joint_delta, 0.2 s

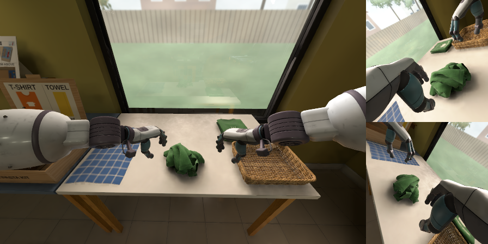R joints -13 124 25 132 56 -25 57, 598 -199 153, 5 5 -100, 82 57 7, 53, tips 22 23 153, 30 94 154, 6 99 154. L joints 127 63 -110 131 47 -41 54, 633 124 148, 16 -12 -98, -80 57 -20, 58, tips 22 -20 153, 30 -97 154, 6 -99 155. Torso joints 411. Base. Head 0 35. Camera 233 0 580, 82 0 -57, 0 -100 0

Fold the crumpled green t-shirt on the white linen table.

R442512546507448512518507t500495500i500504500m500500500 L477503494525458536492503t500502500i500498500m500500500 B500500500
